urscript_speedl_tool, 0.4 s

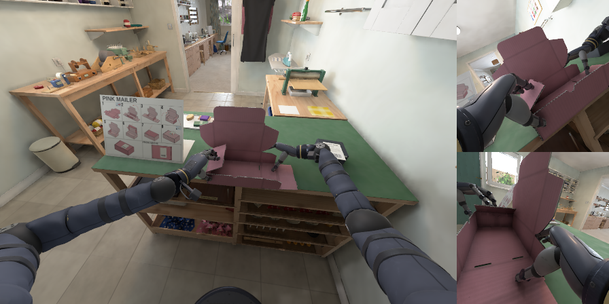R 183 510 512, -66 75 -8, -60 -45 66, 95, tips 22 -6 125, 21 104 125, 4 104 125, -13 105 122, -28 103 103. L -62 464 419, 45 77 46, -31 62 -73, 79, tips 15 -2 126, 20 -93 128, 4 -99 125, -13 -96 122, -28 -96 106. Base. Head 2 42. Camera 548, 0 67 74, 100 0 0

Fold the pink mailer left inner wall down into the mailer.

speedl(in_tool([0.000, 0.000, 0.000, 0.00, 0.00, 0.00]), a=5) # right
rq_move(0) # right
set_thumb([0.000, 0.000, 0.000]) # right
set_index([0.000, 0.000, 0.000]) # right
set_middle([0.000, 0.000, 0.000]) # right
set_ring([0.000, 0.000, 0.000]) # right
set_little([0.000, 0.000, 0.000]) # right
speedl(in_tool([0.005, 0.003, 0.017, -0.46, -0.27, 0.24]), a=5) # left
rq_move(54) # left
set_thumb([0.001, -0.004, -0.001]) # left
set_index([0.000, 0.000, 0.000]) # left
set_middle([0.000, 0.000, 0.000]) # left
set_ring([0.000, 0.000, 0.000]) # left
set_little([0.000, 0.000, 0.000]) # left
set_base([0.000, 0.000, 0.000])
set_head([0.00, 0.00])
